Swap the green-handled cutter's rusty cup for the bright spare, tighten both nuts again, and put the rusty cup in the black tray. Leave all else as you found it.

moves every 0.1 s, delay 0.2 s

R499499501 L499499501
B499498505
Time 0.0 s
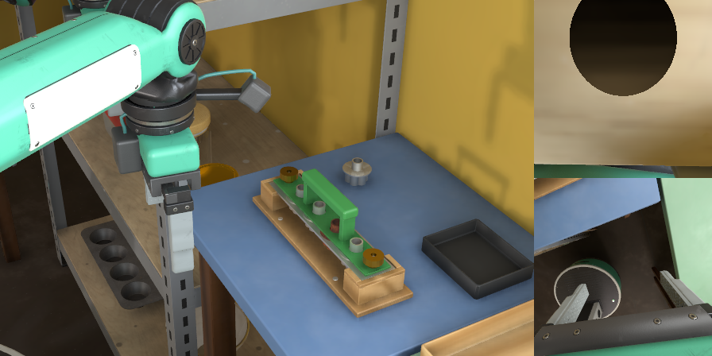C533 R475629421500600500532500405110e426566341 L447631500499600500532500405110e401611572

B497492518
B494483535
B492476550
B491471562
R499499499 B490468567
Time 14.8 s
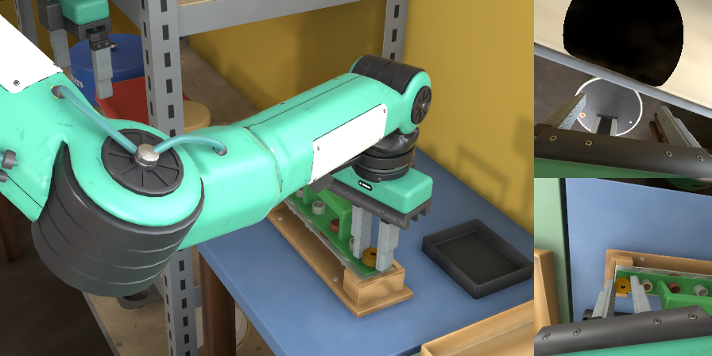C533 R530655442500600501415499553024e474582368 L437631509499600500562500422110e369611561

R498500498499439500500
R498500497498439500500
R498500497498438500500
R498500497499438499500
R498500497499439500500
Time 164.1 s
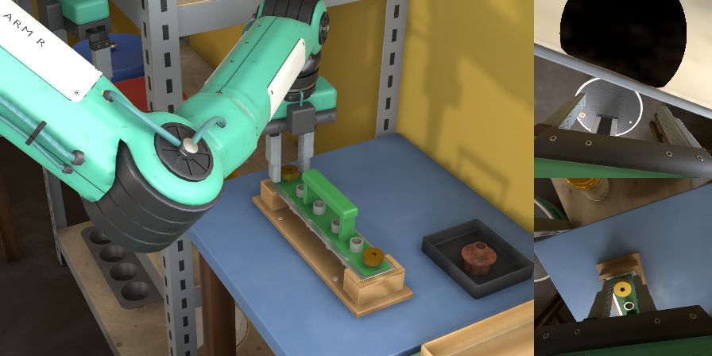C533 R507655488500600500593500536029e475600400 L437631510499600500562500422110e368611561

R499499499500475499500
R499499500500453500500
R499498500500442500500
R499498500500439500500
R500499499500439500500
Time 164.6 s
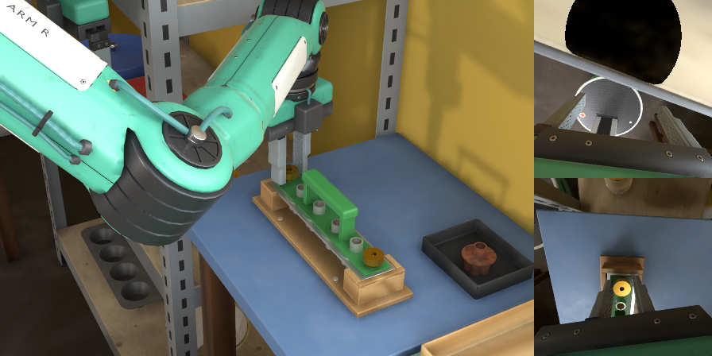C533 R507655488500600500559500581029e478595399 L436631509499600500562500422110e368611561

R499499500500439500500
R499499500500439500500
R498498500500439500500
R498498500500439500500
R499498499500439500500
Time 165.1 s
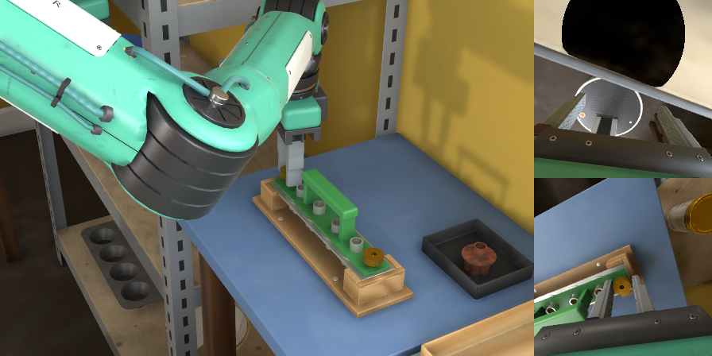C533 R507655488500600500453500588029e483588398 L436631509499600500562500422110e368611561

R499499500500439500500
R499499500500439500500
R499499500500440500500
R499499499500440500500
R499498500500440500500
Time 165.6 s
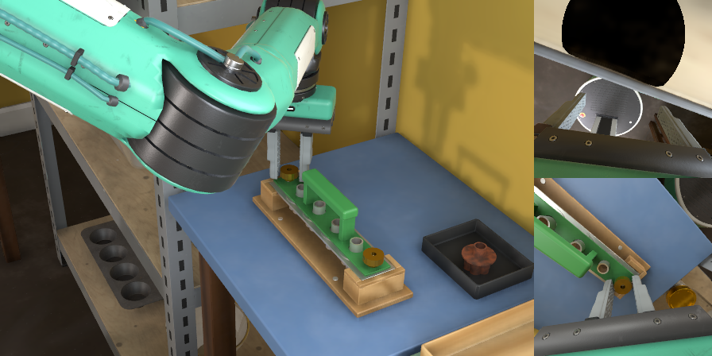C533 R507655488500600500400500496029e486581398 L436631509499600500562500422110e368611561

R499499500500439500500
R499498500500438500500
R498499500500439500500
R499498500500439500500
R499499500500439500500
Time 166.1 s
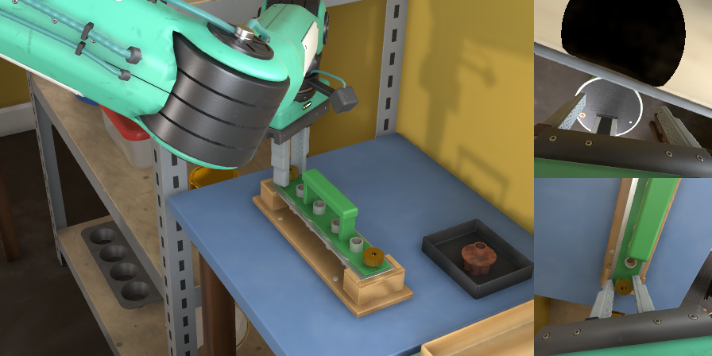C533 R507655488500600500459500409029e489576398 L436631509499600500562500422110e368611561

R499499500500439500500
R499499500500439500500
R499498500500440500500
R499498500500443499500
R499499500500464499500
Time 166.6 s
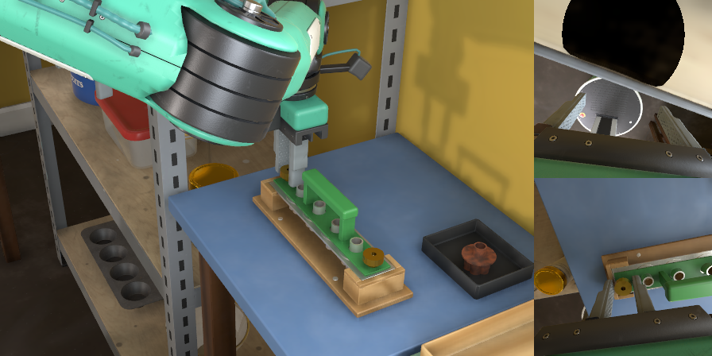C533 R507655488500600500565500424029e491572399 L436631509499600500562500422110e368611561

R498499500500487500488
hold
hold
hold
R499498500500500500500
R499498500500500500490
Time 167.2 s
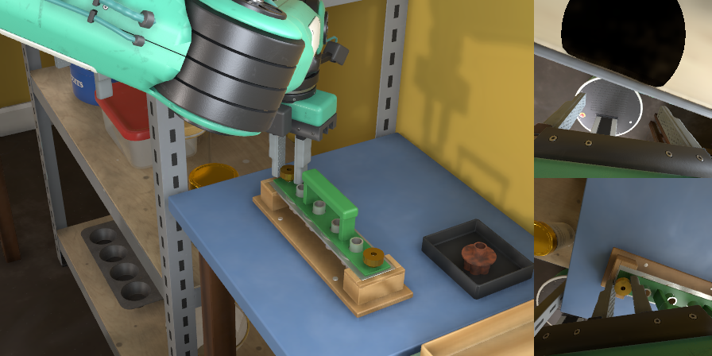C533 R507655488500600500585500448024e492571399 L436631509499600500562500422110e368611561

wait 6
R499498500500525500500
R499498501500549500500
R499498501500559500500
R499498501500560500500
R499498501500561500500
R499498501500562500500
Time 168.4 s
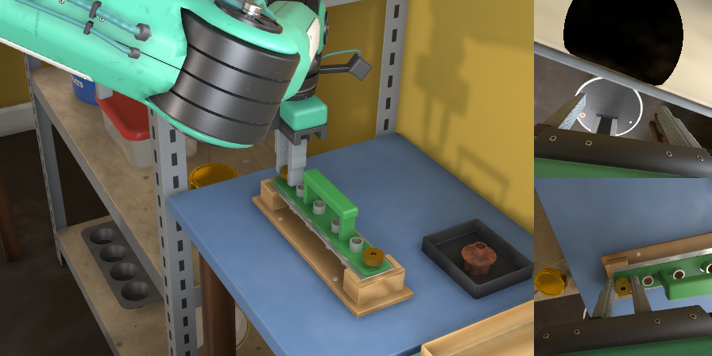C533 R507655488500600500523500403024e490574399 L437631509499600500562500422110e368611561

R499498501500562500500
R499498502500561499500
R499498502500561499500
R499498502501561499500
R499498502501561499500
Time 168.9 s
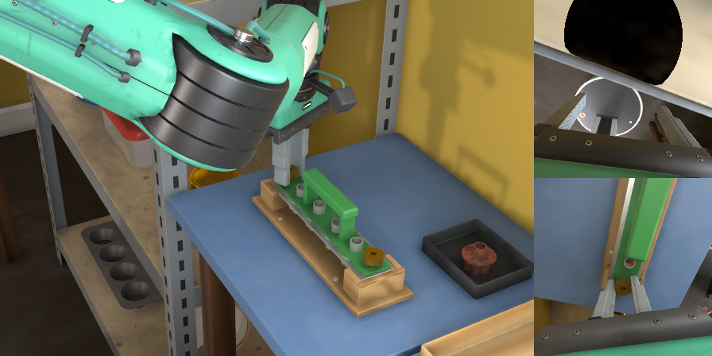C533 R507655488500600499422499437024e488579398 L436631509499600500562500422110e368611561

R499498502501561499500
R499498503501560499500
R500498503501561499500
R500498503501561499500
R500498503501561499500
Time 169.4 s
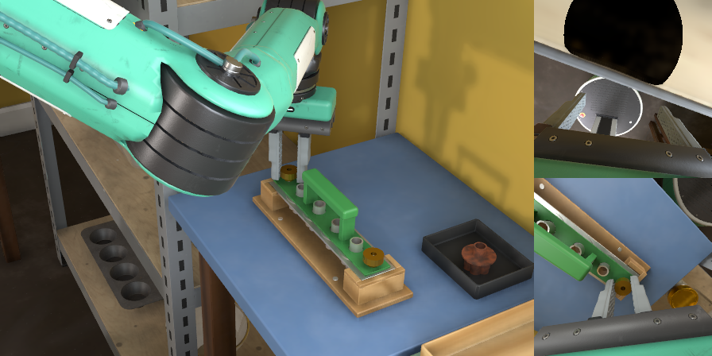C533 R507655488500600499409500542024e485584398 L436631509499600500562500422110e368611561

R500498503501561499500
R500498503501561499500
R500498503500561499500
R500498503500561499500
R500498503501561499500
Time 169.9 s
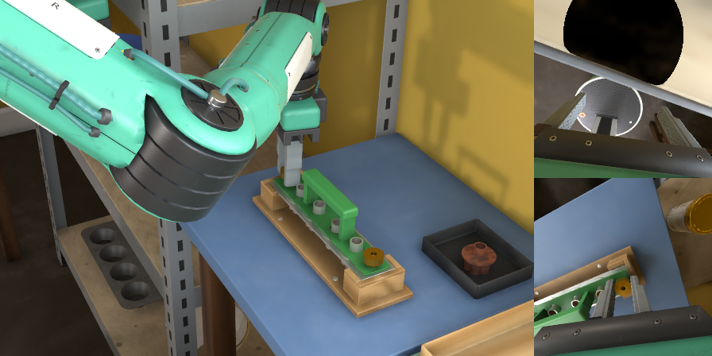C533 R507655488499600499498500600024e481591398 L436631509499600500562500422110e368611561

R500498503501561499500
R500498503501561499500
R500498503501556499500
R500498503501537499500
R500498503501514499510
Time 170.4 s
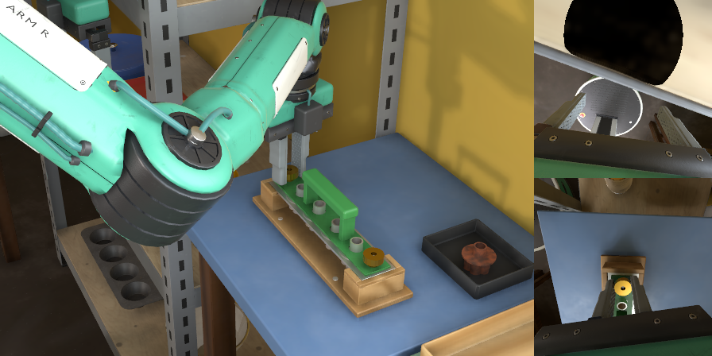C533 R507655488499600500588501548024e476599399 L436631509499600500562500422110e368611561

R500498503501502499505
hold
hold
R499499500500495500500
R499499499500475500500
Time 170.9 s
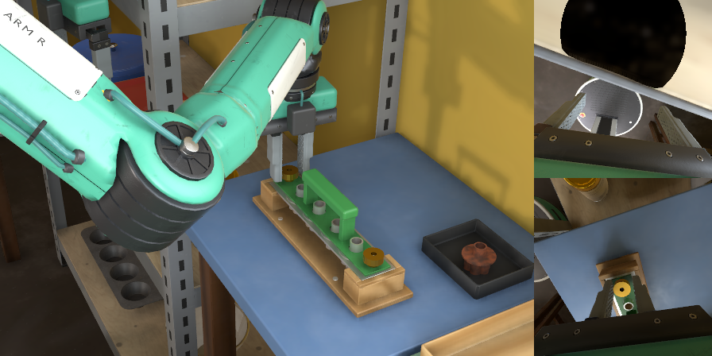C533 R507655488500600500593500536029e475600400 L436631509499600500562500422110e368611561

R499499499500453499500
R499499499500441499500
R499499500499439500500
R500498500499439500500
R499498500500439500500
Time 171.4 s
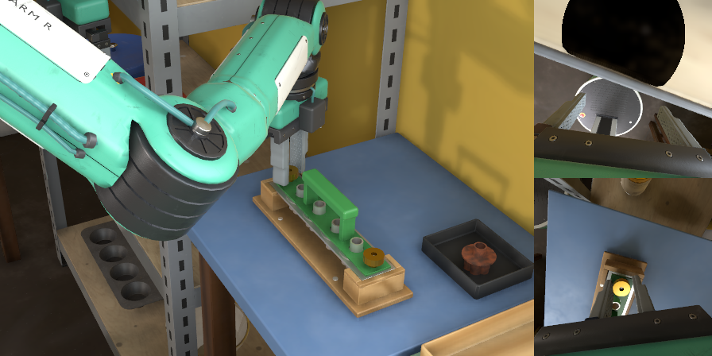C533 R507655488500600500540500592029e479593398 L436631509499600500562500422110e368611561

R499498500501439500500
R499499500500438500500
R499499500500439500500
R499498500500440500500
R498498500500439500500
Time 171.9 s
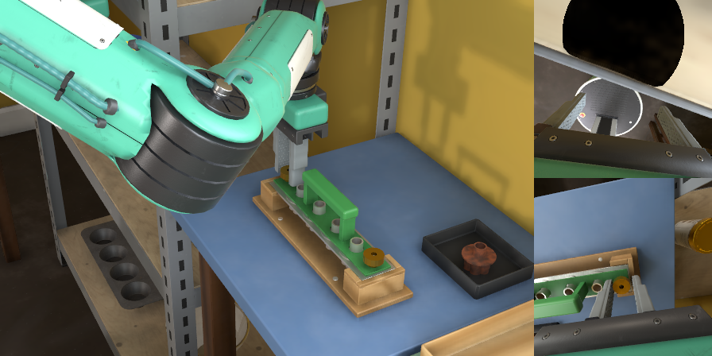C533 R507655488500600500435500576029e484586398 L437631509499600500562500422110e368611561

R498499500500439500500
R499499500500440500500
R499499499500440500500
R499498500500439500500
R499499500500439500500
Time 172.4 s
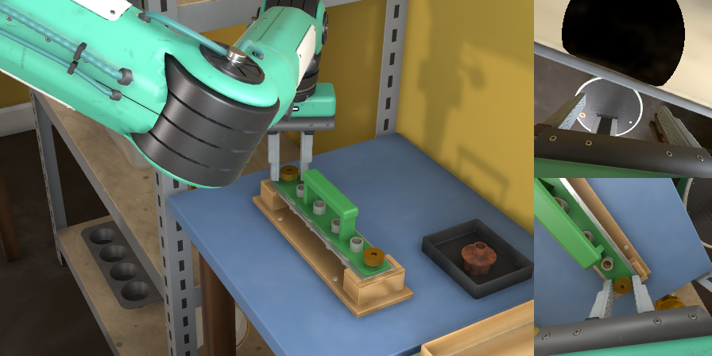C533 R507655488500600500403500475029e487580398 L436631509499600500562500422110e368611561

R499498500500439500500
R499499500500438500500
R499499500500439500500
R499499500500439500500
R498498500500439500500
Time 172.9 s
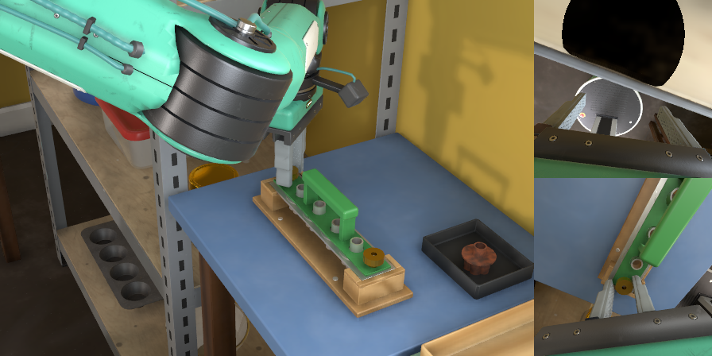C533 R507655488500600500480500402029e490575398 L436631509499600500562500422110e368611561

R499498500500440500500
R499499500500440500500
R499499500500442499500
R499499500500463499500
R499498500500486500488
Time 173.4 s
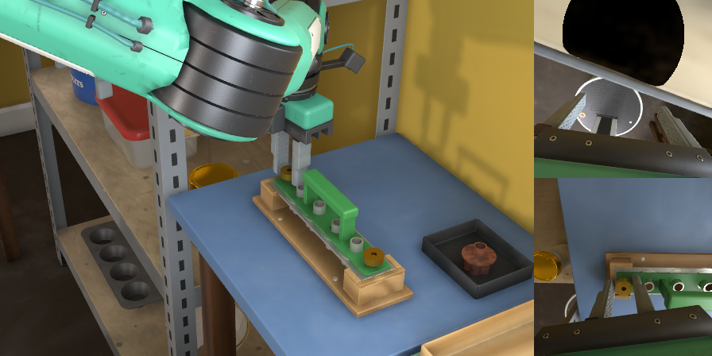C533 R507655488500600500578500437029e491571399 L436631509499600500562500422110e368611561

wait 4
R499498500500500500490
hold
hold
R499499500500525500500
R499499500500549500500
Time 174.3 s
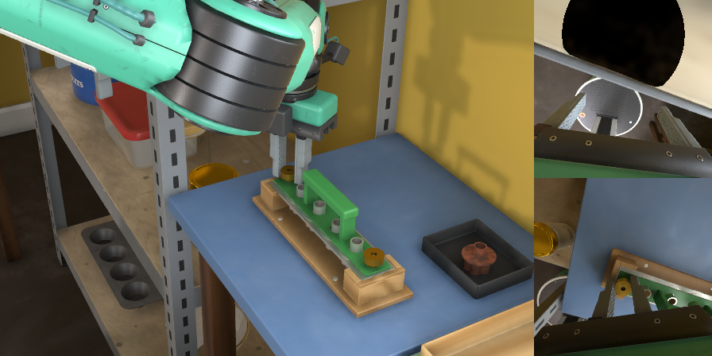C533 R507655488500600500585500448023e492571399 L436631509499600500562500422110e368611561

R498499500500560500500
R498499501500561500500
R498499501500562500500
R498499501500561500500
R498499501500561500500
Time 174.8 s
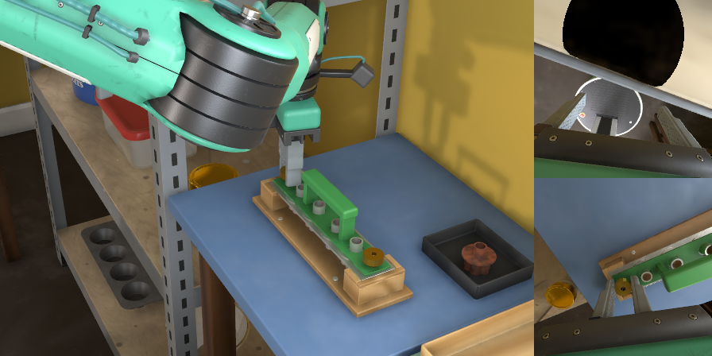C533 R507655488500600500500500400023e490575398 L437631509499600500562500422110e368611561

R498499502500562500500
R498499502500561500500
R498499502501560500500
R499499503501561500500
R499499503501561500500
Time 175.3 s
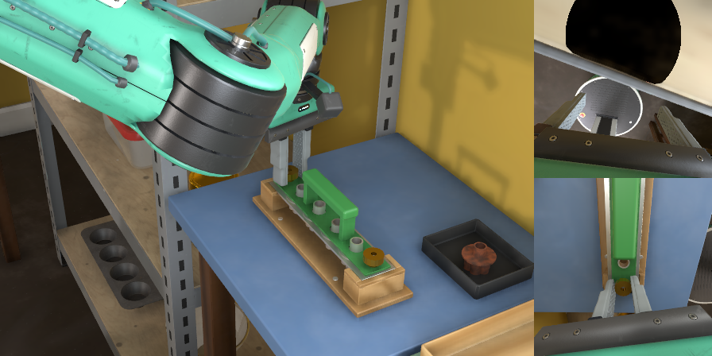C533 R507655487500600500410500456023e487580398 L436631509499600500562500422110e368611561

R499499503501561499500
R500499503501561499500
R500499504501560499500
R500499504501560499500
R500499503501561499500
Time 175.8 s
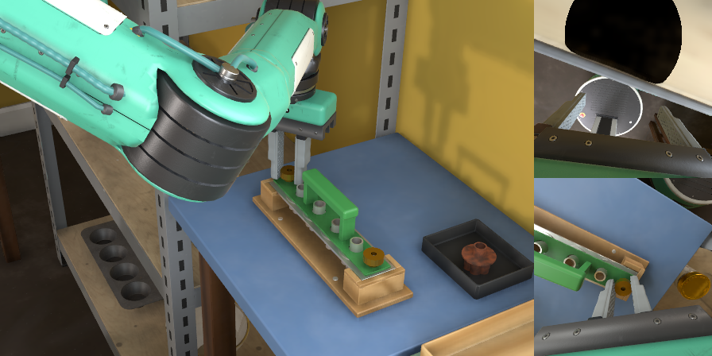C533 R506655487500600500421500561023e484585397 L436631509499600500562500422110e368611561

R499499502501562500500
R499499502501561499500
R499499503500561499500
R499499503501560500500
R499499503501561500500
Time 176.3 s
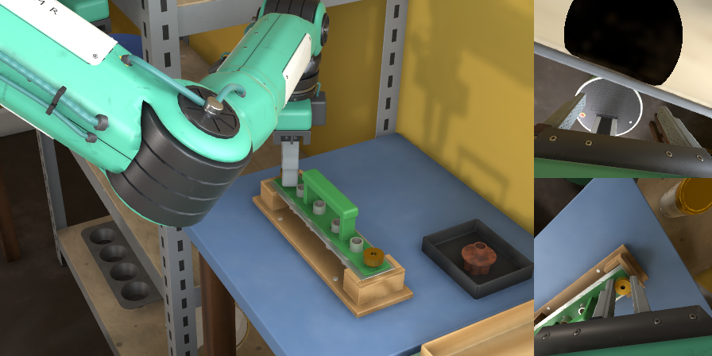C533 R507655488500600499521501598022e480592398 L436631509499600500562500422110e368611561

R499499503501561499500
R499499503501557499500
R499498503501536500500
R499498504501513500510
R499498504501502500506
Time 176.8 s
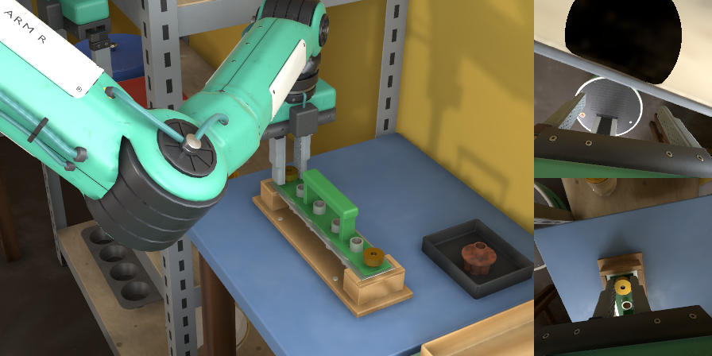C533 R507656487500600499593500538022e475599399 L436631509499600500562500422110e368611561

R499499502
hold
R499499499500495499500
R499499499500475499500
R499499500500453500500
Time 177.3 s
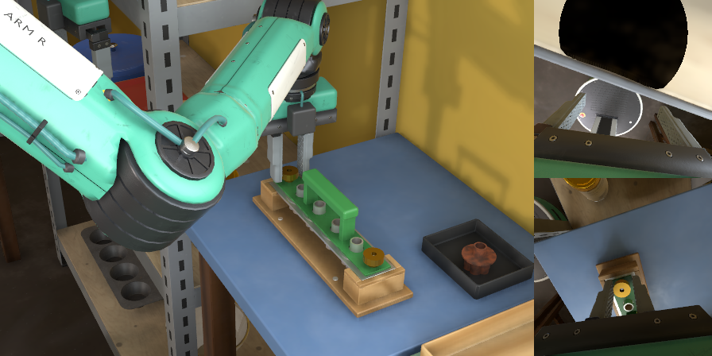C533 R507655488500600500592500538028e475599400 L436631509499600500562500422110e368611561

R499499500500442500500
R500498500500440500500
R500498500500439500500
R500498500500439500500
R500499500500438499500
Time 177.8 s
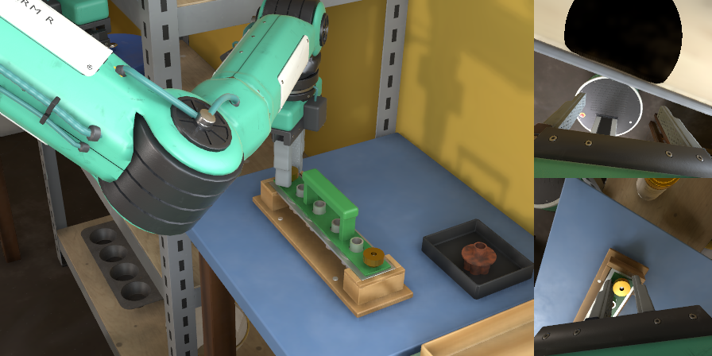C533 R507656488500600500519500598029e480592398 L436631509499600500562500422110e368611561

R499499500500439499500
R498499500500439500500
R499498500500440500500
R499498500500439500500
R499498500500439500500
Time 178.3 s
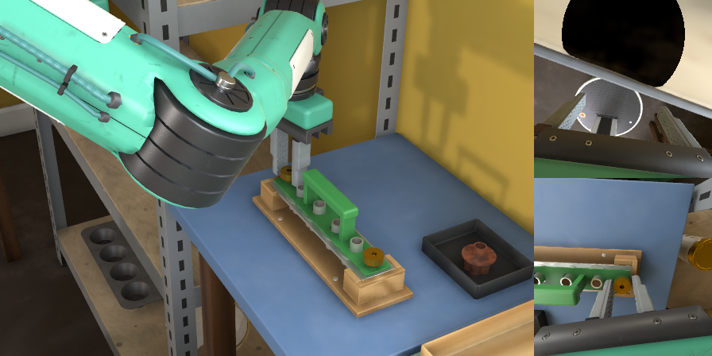C533 R507656488500600500420500560028e485585398 L436631509499600500562500422110e368611561

R499499500500440500500
R499499499500440500500
R499498500500439500500
R498499500500439500500
R498499500500439500500
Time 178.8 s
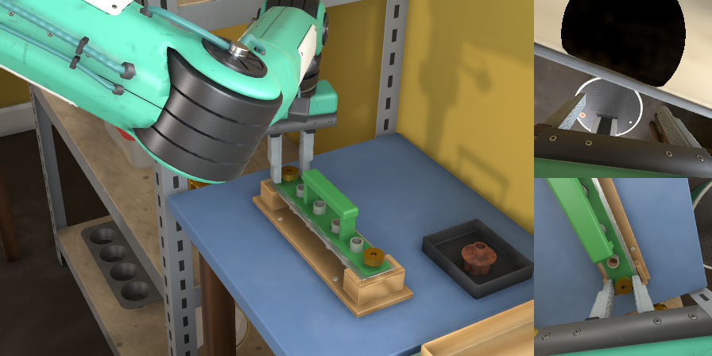C533 R507655488500600500411500454028e488579398 L436631509499600500562500422110e368611561

R499499500500439500500
R499498500500439500500
R499498500500440500500
R499499500500439500500
R499499500500438499500
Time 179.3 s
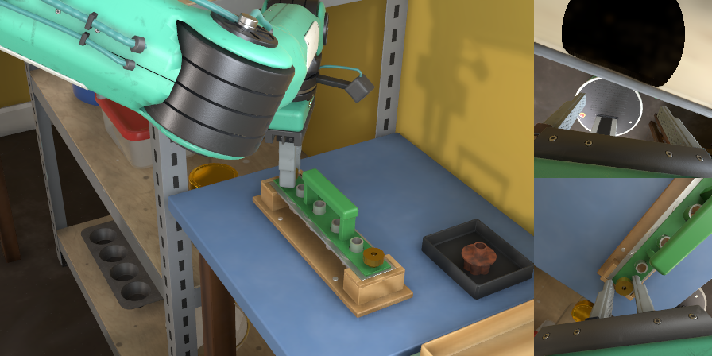C533 R507655488500600500502500400028e490574398 L436631509499600500562500422110e368611561

R499499500500439499500
R499498500499443500500
R499498500499463500500
R499499500500486500484
hold
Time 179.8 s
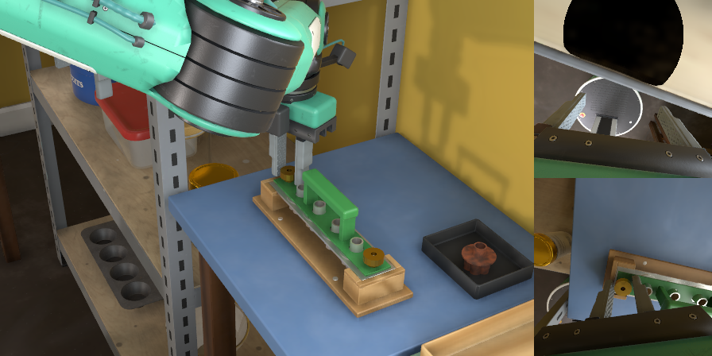C533 R507655488500600500584500446028e492570400 L436631509499600500562500422110e368611561

hold
hold
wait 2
R499499500500525500500
R499499500500549500500
R498499500500559500500
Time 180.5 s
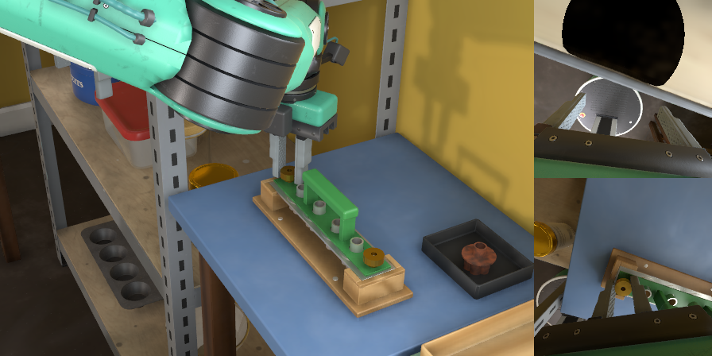C533 R507655488500600500578500437024e491571399 L436631509499600500562500422110e368611561

R498499500500560500500
R498499501500561500500
R498499501500560500500
R498499501500559500500
R498499502500560500500
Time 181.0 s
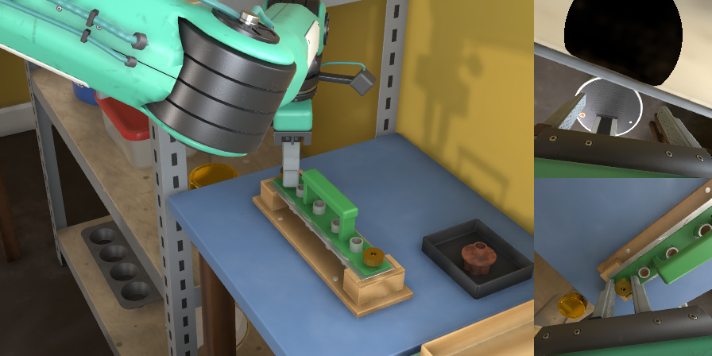C533 R507656488500600500480500402024e489575398 L437631509499600500562500422110e368611561

R498499502500560500500
R498499502500559500500
R499499503501560500500
R499499503501560499500
R499499503501560499500
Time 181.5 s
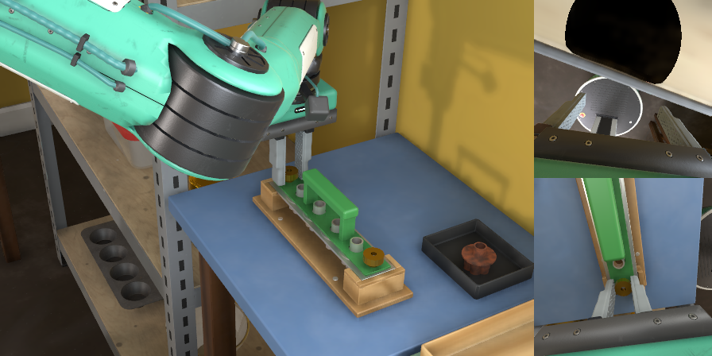C533 R507656487500600499404500473024e487580398 L436631509499600500562500422110e368611561

R500499503501561499500
R500499504501560499500
R500499504501559499500
R501499504501560499500
R501499503501561499500
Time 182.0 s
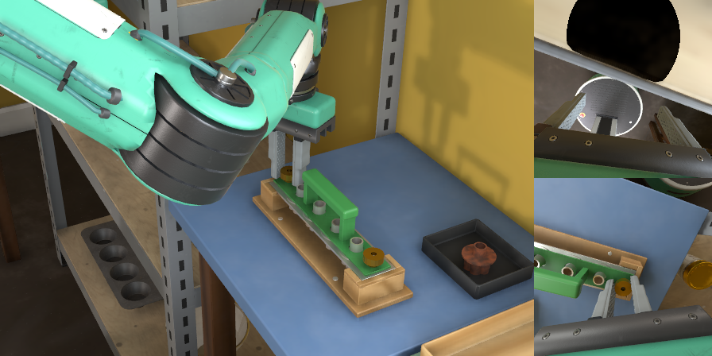C533 R506656487500600500432500573024e484586397 L436631509499600500562500422110e368611561

R501499503500560499500
R501499503500560499500
R501499503501560499500
R501499503501559499500
R501499502500554499500
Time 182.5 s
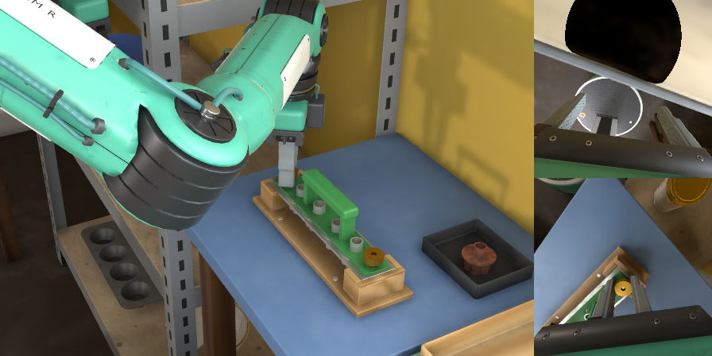C533 R506656488499600500535500594024e479593398 L436631509499600500562500422110e368611561

R501499502500548499500
R501499502500539499500
R501499502501532499500
R500499502501518499500
hold
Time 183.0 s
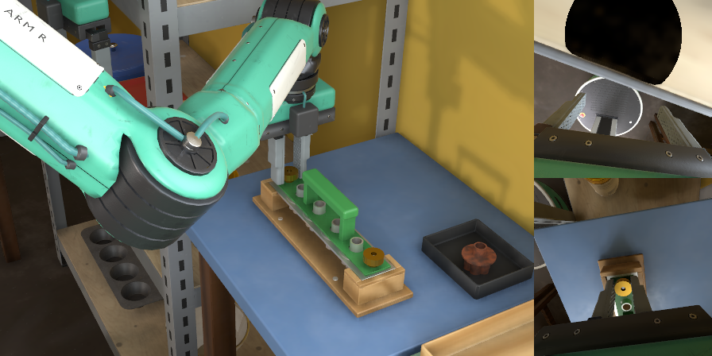C533 R507656488500600500592500539024e475599400 L436631509499600500562500422110e368611561

R500499502500501499500
hold
hold
R500499502501513499500
R500499502501527499500
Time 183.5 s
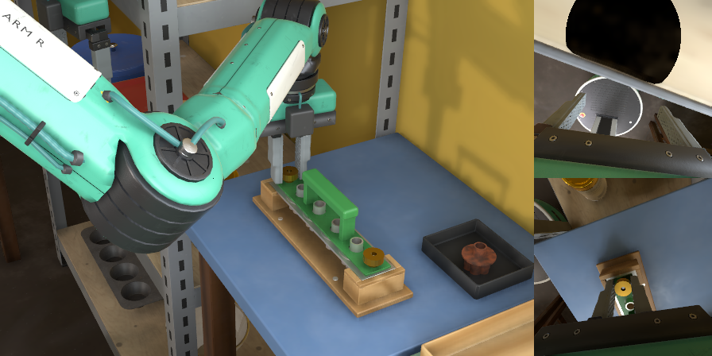C533 R507656488500600500594500533024e475600400 L436631509499600500562500422110e368611561

R500499502501529499500
R500499502501524499500
R500499502501514499500
hold
hold
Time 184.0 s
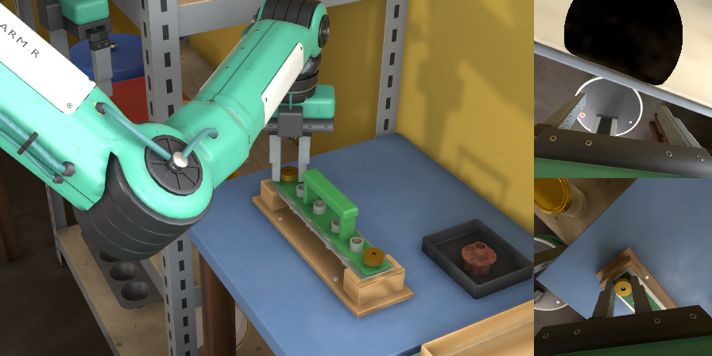C533 R507656488500600500600500492024e472603401 L436631509499600500562500422110e368611561

R499499500500500500500
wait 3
R499499500500500500510
R499499500500500500505
R499499501500498500500
R499499501500479499500
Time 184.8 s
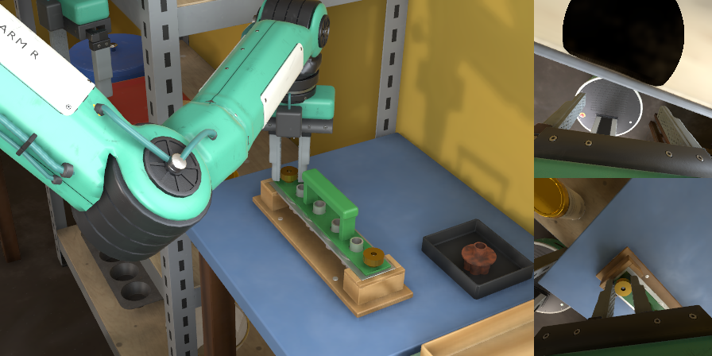C533 R507656488499600500600501491034e472603401 L436631509499600500562500422110e368611561

R499498501500456499500
R499498500500444500500
R499498501500440500500
R499499500500440500500
R499499500500440500500
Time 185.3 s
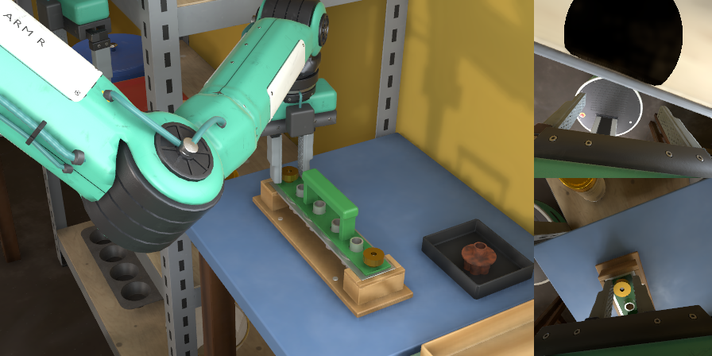C533 R507656488500600500586500552029e477597399 L436631509499600500562500422110e368611561

R501499499500440500500
R500498500500439500500
R500498500500440500500
R498499500500441500500
R498499500501459500500
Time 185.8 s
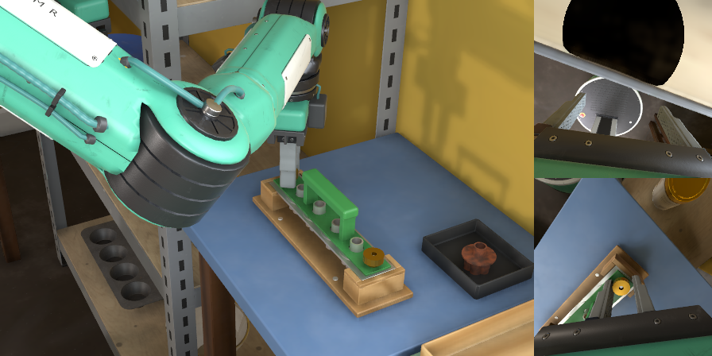C533 R507656488500600500493500600029e482589398 L437631509499600500562500422110e368611561

R499498500501482500483
R499498500500497500500
hold
hold
hold
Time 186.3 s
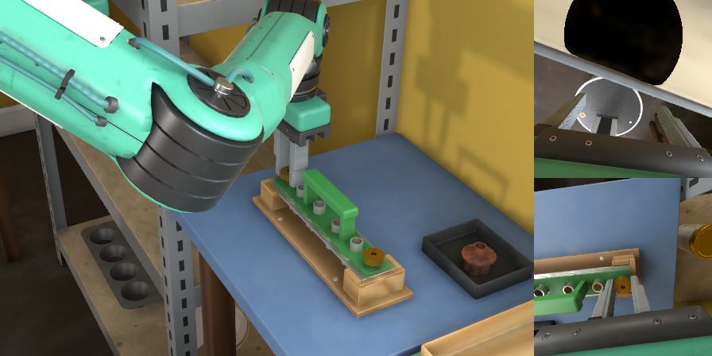C533 R507656488500600500448500585023e483587398 L437631509499600500562501422110e368611561

hold
R498499501500513500500
R498499501500525500500
R498499501500531500500
R498499502500532500500
R498499502500538500500
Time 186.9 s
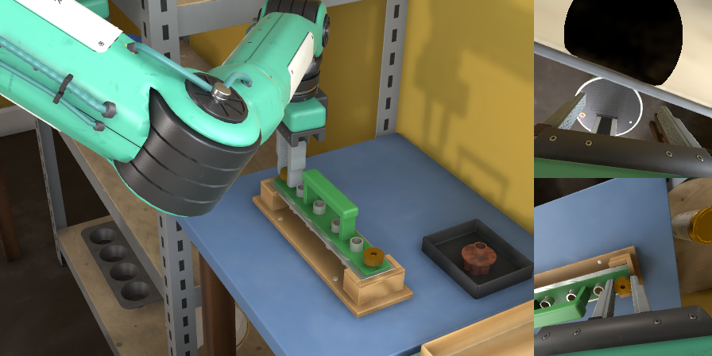C533 R507656488500600500473500596023e482589398 L437631509499600500562500422110e368611561

R498498502500542500500
R498498503500539500500
R498498503500532499500
R498498503500519499500
R498498503501508500500
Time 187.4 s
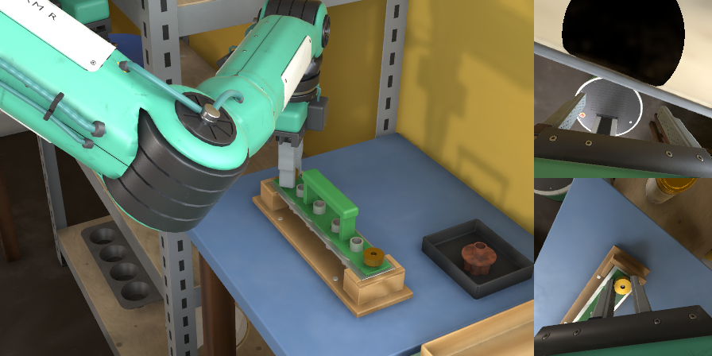C533 R507656487500600499538500593023e480593398 L437631509499600500562500422110e368611561

hold
hold
R498498503501517500500
R498498504501534500500
R498498504501541500500
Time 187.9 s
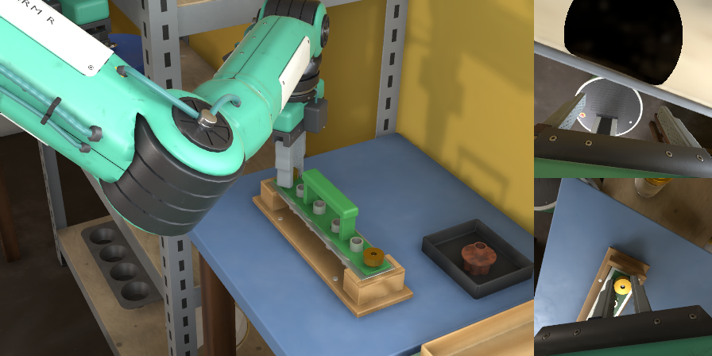C533 R507656487500600499551500586023e479594398 L436631509499600500562500422110e368611561

R498498504501542500500
R498498504501544499500
R499498505501544499500
R499498505501540499500
R499498505502533499500
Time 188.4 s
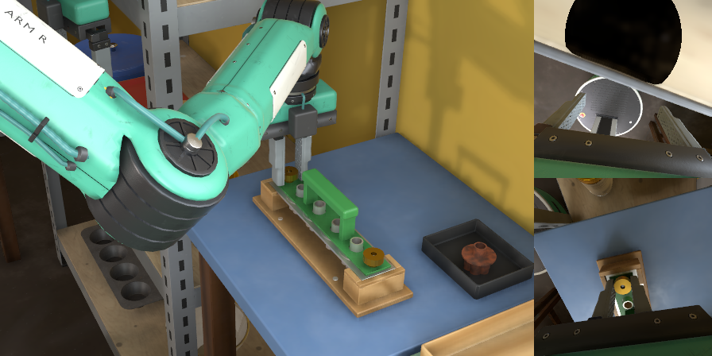C533 R507656487500600499596500527023e475600400 L436631509499600500562500422110e368611561

R499498505502519499500
R499498505502508499500
hold
hold
R499499501500500500500
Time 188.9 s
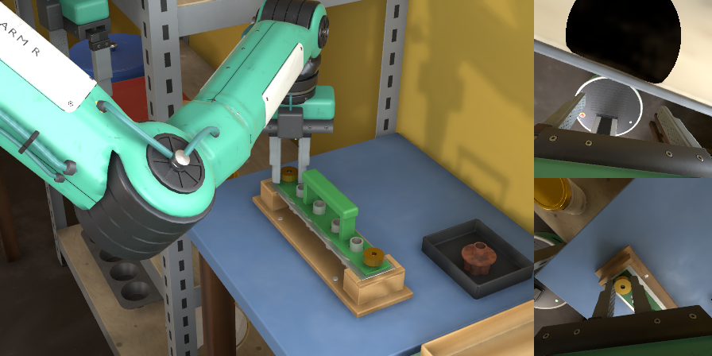C533 R507656487500600499600500497023e473602400 L436631509499600500562500422110e368611561

hold
hold
R499499501
R499499500500500500500
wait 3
R499499500500500500510
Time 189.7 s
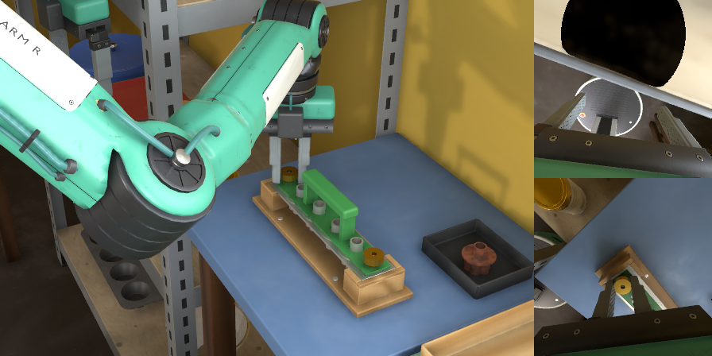C533 R507656487500600498600500497023e473602400 L436631509499600500562500422110e368611561

R499499500500500500505
hold
R499493502501487499500
R499485504502466500500
R499480503501451500500
R500479500500445500500
